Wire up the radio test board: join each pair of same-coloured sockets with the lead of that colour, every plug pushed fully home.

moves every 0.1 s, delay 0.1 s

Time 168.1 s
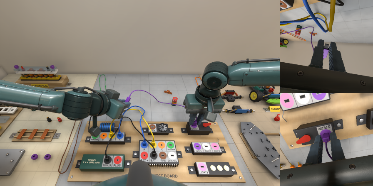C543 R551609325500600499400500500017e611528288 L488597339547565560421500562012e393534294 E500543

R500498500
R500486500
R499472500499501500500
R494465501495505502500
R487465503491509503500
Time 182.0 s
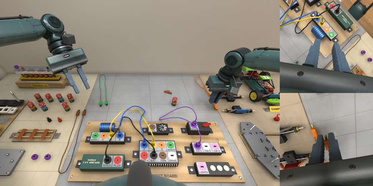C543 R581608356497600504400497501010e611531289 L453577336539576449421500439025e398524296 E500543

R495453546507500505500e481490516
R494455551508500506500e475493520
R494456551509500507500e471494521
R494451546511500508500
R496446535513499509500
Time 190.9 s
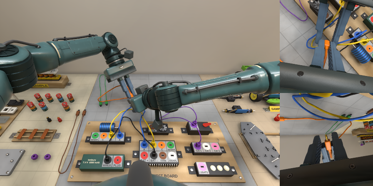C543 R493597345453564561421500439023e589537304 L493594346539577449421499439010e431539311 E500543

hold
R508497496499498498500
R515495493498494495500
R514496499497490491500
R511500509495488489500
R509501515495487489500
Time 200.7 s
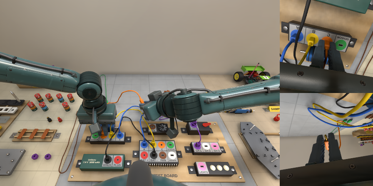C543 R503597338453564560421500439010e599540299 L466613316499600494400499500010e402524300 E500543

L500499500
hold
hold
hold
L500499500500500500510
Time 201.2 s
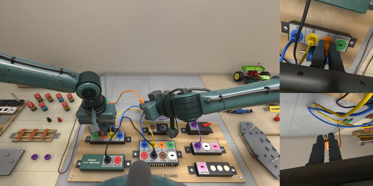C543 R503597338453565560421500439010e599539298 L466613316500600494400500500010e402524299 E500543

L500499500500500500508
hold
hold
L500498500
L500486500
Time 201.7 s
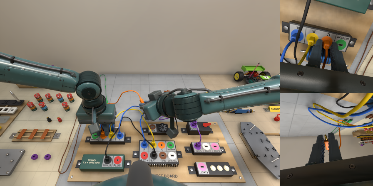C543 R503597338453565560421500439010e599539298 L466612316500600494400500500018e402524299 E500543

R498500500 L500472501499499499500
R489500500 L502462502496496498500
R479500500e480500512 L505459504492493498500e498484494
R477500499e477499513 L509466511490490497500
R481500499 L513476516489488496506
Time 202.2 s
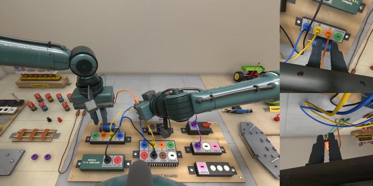C543 R497597338453565560421500439010e595540301 L468595317503599486400502492018e400518296 E500543

R489500500 L514482520488487496500
L515485522487488496500
L516486523488488495500
L516486523488487496500
L515486523488487496500
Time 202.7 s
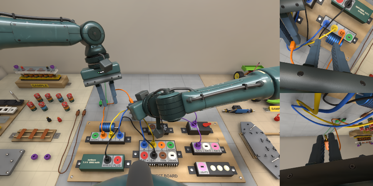C543 R493597338453565560421500439010e590540304 L476585329517593466405505468024e407520301 E500543

L516486523488487496500
L517487522488487496500
L518491520489488496500
L519502513490489496500e520511508
L521513504491490497500e513518506
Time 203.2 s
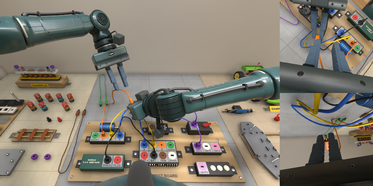C543 R493597338453565560421500439010e590540304 L486578340533581452416502445024e420525307 E500543

L516518497495493498500e503520504
L510517493498497499500
L504510494
hold
L500501500
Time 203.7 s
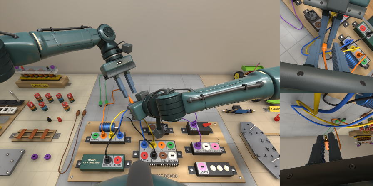C543 R493597338453565560421500439010e590540304 L492585338539577449421500439024e423533309 E500543

hold
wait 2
L499510501
L498520502
L500521500
L502516498
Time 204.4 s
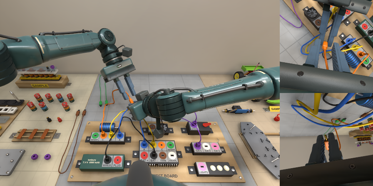C543 R493597338453565560421500439010e590540304 L492590339539577449421500439024e423535309 E500543

L501508498
L501503499
hold
hold
L500500500500500500476
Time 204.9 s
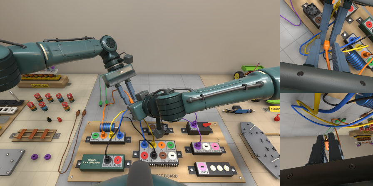C543 R493597338453565560421500439010e590540304 L493594338539577449421500439024e423538309 E500543

hold
hold
hold
hold
hold
R500500500500500500513
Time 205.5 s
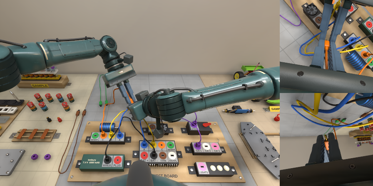C543 R493597338453565560421500439010e590540304 L493594338539577449421500439010e423538309 E500543

hold
hold
hold
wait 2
R512497492499501500500 L499496501503503501500
R525494485496503499500 L499493501506506502500
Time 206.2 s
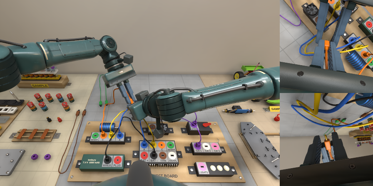C543 R493597338453565560421500439023e590540304 L493594338539577449421500439010e423538309 E500543

R539495486492506498500e531486482 L505493493510509503500
R549498490489508498500e534484476 L512496484512511504500
R554501493487510497500e536483472 L515498480512512505500
R555501494485510497500e533485469 L517499479512512505500
R555501495485510497500e531486467 L517499478512512504500
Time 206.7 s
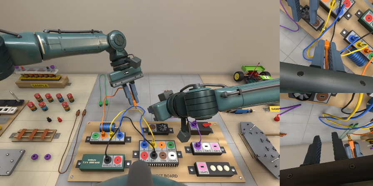C543 R515596331462575554414493449023e606533293 L496592333526587458411504454010e424530309 E500543

R554502495485511497500 L518499478512512504500
R554502495485511496500 L518499478513512504500e514480499
R554501495485510496500 L519499477513512504500e517479498
R553500495485510496500 L519499475512511504500e520480498
R549500495485511497500 L520499473512511504500
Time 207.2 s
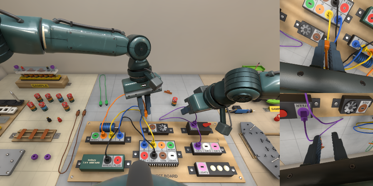C543 R545596328476590537405487470023e622529274 L506592320511597477403505477010e431520309 E500543

R540501495485511497500 L522499469512512504500
R530500495485511496500 L523502467511512504500
R520499495485511496500 L519514474509509503500
R513499496485511496500 L512526485506505502500
R507499497485510497500 L505526498
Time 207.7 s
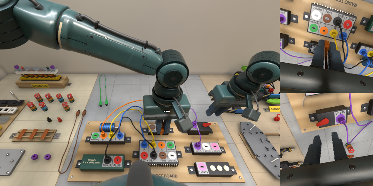C543 R564596325486598513401487494023e625529268 L517594305500600497400500498010e446512307 E500543

R502499497485510497500 L502519507501501500500e507508502
R498499496486511496500 L500511507
R495499496486511496500 L500503502500500500500
R493498496485511497500e484492520
R492498497486510497500e485494518
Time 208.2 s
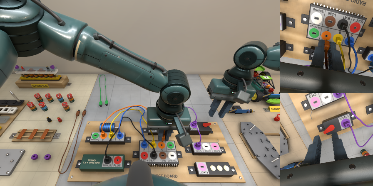C543 R565596323493599487402495517023e620526277 L519603305500600500400500501010e450516308 E500543

R495499499492506498500e491498511
hold
R500500499
hold
L499501500
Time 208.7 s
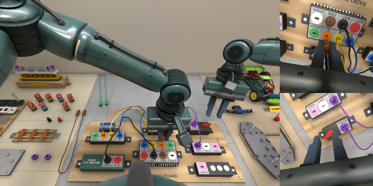C543 R563595322493597475404500527023e615524282 L519603305500600500400500500010e450516308 E500543

L500506501496500500500
L500511501493500500500
L500514501493500500500
L500514500495500500500
L500511500
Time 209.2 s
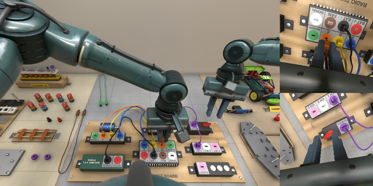C543 R563595322493597475404500526023e615524282 L519607306500600492400500500010e450521309 E500543

L500508500
hold
L499503499
hold
hold
L500506500
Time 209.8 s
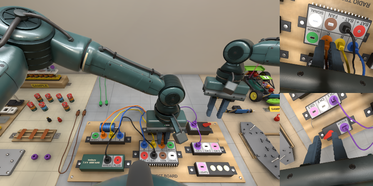C543 R563595322493597475404500526023e615524282 L519610306500600490400500500010e450524310 E500543

L500510500
L499512500
L499515500
L499516500
hold
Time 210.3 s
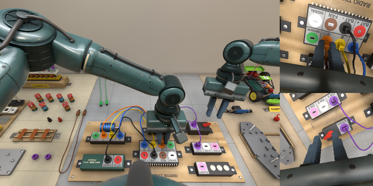C543 R563595322493597475404500526023e616524283 L519611306500600490400500500010e450524311 E500543

hold
hold
L499516500
hold
L499516500
hold
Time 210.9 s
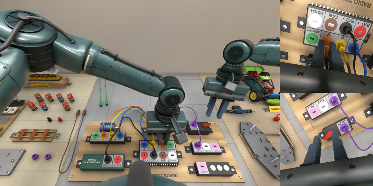C543 R563595322493597475404500526023e616524283 L519612306500599490400500500010e450525311 E500543

hold
hold
L499508500
L499502500e501496499
L500500500
hold
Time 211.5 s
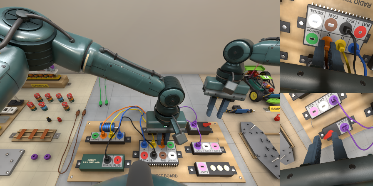C543 R563595322493597475404500526023e615524282 L519611306500600490400500500010e450524310 E500543

hold
hold
L500500500503500500500
L500500499506500500500
L500500499507500500500
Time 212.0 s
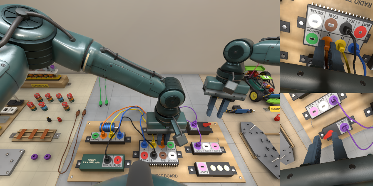C543 R563595322493597475404500526023e616524282 L519611305500600493400500500010e451523310 E500543

L500500499505500500500
hold
hold
L500504500
L500508500
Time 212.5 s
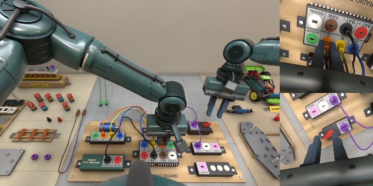C543 R563595322493597475404500526023e615524282 L519612305500600499400500500010e452520309 E500543

L500511500
L500512500
L500511500500500500500
hold
hold
L500505500
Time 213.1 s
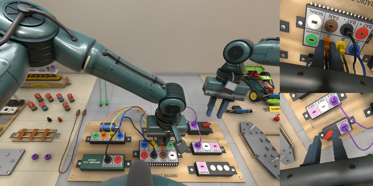C543 R563595322493597475404500526023e616524282 L519613306500600499400500500010e453521309 E500543

L500500500
L500499500
hold
hold
hold
L500499500501500500510
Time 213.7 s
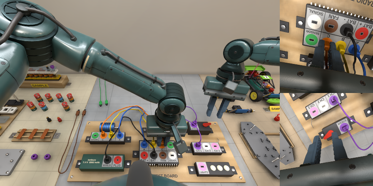C543 R563595322493597475404500526023e615524282 L519613305500600499400500500010e452521309 E500543

L500499500501500500508
hold
hold
L500498500
L500487500
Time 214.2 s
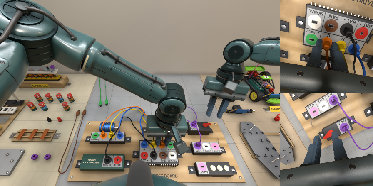C543 R563595322493597475404500526023e615524282 L519612305500600500400500500018e452521309 E500543

L499473501
L496462503500499500500e489478495
L492459508500497500500e484477494
L481472519500496500500e476486496
R498500501499500500503 L470488529499496500503e469496499
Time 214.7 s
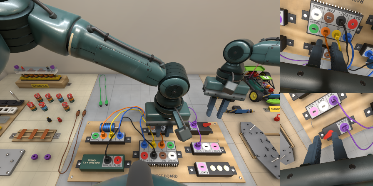C543 R563595322493597475404500526023e615524282 L517597307500600500400500498018e447512307 E500543

R486498505498502501500 L464498534499496500500
R472497508496504502500 L463502534500497500500
R461496511494506503500 L463504535500497501500
R454495513493507504500 L464503535500496501500
R452495513493507504500e466500527 L464503535500496500500e477505497
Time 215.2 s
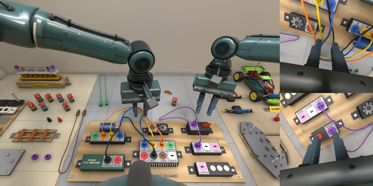C543 R555594325490595471405499530026e608525290 L501595323500600500400500492021e430514307 E500543

R452495513493508504500e465501525 L464503534501497500500
R451494514493508504500e464504523 L464502534501497500500
R451494514493507504500 L463503535500496501500
R452495514493507504500 L463503535500496501500
R452494514493508504500 L464504534500497500500
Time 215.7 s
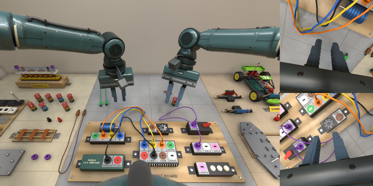C543 R526591333478588459411498545026e589526303 L479596344500600500401500484021e419518305 E500543

R452494513494508503500 L466509532500497500500
R451494513494507504500e456508512 L469517530501497500500
R454495514493507504500e454509509 L478528521501497501500
R459495513494507503500 L488535512
R466495510496505503500 L495532505500499500500e506516505
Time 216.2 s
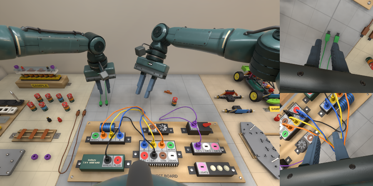C543 R502587340467581452417499556026e565532311 L463602360500600500402500479021e415526306 E500543

R475497507497504502500 L498524502500499500500
R486499504498502501500 L500512500
R496500501
hold
L500500500
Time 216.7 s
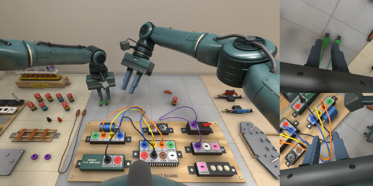C543 R488586344461576449421501562026e552536311 L461614362500600499403500477021e417531307 E500543

hold
hold
L501510497
L503519494
L502520495
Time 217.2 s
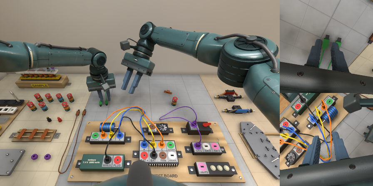C543 R488586344461577449421500562026e552536311 L461617361500600499403500477021e417532307 E500543

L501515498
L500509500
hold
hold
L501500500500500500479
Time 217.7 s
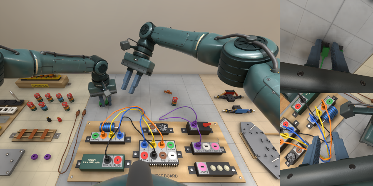C543 R488586344461577449421500562026e552536311 L461623360500600500403500477021e417536308 E500543

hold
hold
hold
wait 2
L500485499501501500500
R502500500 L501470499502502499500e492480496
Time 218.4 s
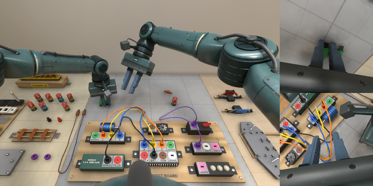C543 R488586344461577449421500562026e552536311 L462623360500600500403500477012e418536308 E500543

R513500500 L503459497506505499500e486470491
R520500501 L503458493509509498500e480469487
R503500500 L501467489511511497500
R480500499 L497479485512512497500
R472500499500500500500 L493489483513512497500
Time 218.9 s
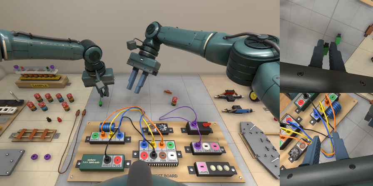C543 R492585344460577449421500562026e556535311 L462603357503599513401505490013e408522302 E500543

R478500500 L493492482513512497500
R489500500 L495494482513513497500
R496500500 L496496483513513497500e472505479
L500497485513513497500e473512480
L505497487513512497500e480512484
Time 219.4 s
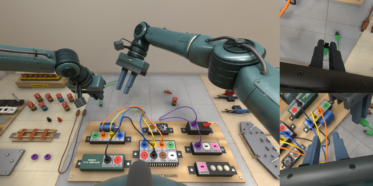C543 R483586344460577449421500562026e547537311 L459599348515593535402510516012e392520290 E500543

L511498490513512497500
L515498493513512497500
L519498495513512497500
L524498497513513497500
L528499499514513498500
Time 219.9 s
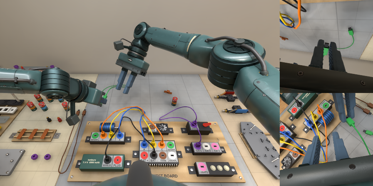C543 R483586344460577449421500562026e547537311 L466598342531580551409508541012e385526285 E500543

L530499500513512498500
L529499500511511497500
L524499501510509497500
L513500501506505499500e504505505
L504500500
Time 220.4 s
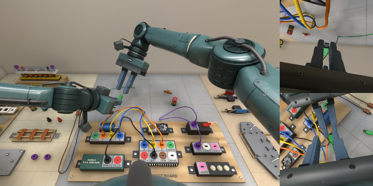C543 R483586344460577449421500562026e547537311 L481597342546566560421501561012e387534289 E500543

hold
hold
L500500500
R500501501499500501500
R501506502495500504500
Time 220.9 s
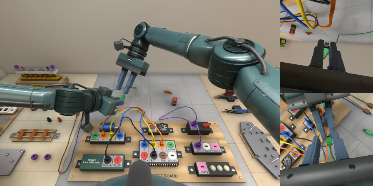C543 R483586344460577449421500562026e547537311 L482597342547565560421500562012e388534290 E500543

R501511503491500507500
R501514503490500507500
R501510500493500505500e456521487
Re476509490
hold
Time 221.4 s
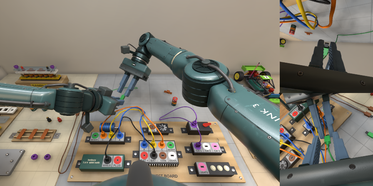C543 R483591345453565440422500562026e532547307 L482597342547565560421500562012e388534290 E500543

R500500500500500500500
hold
hold
hold
hold
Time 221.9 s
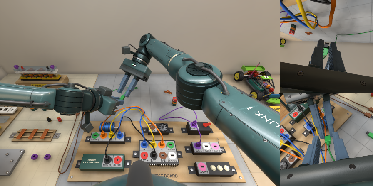C543 R483591345453565440422500562026e530547306 L482597342547565560421500562012e388534290 E500543

hold
R501499501e508498503
R502498501500500500474e516496505
Re513497503
hold
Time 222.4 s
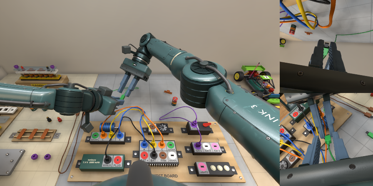C543 R484590345453565440422500562025e534547308 L482597342547565560421500562012e388534290 E500543

hold
hold
hold
hold
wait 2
R500500500500500500526
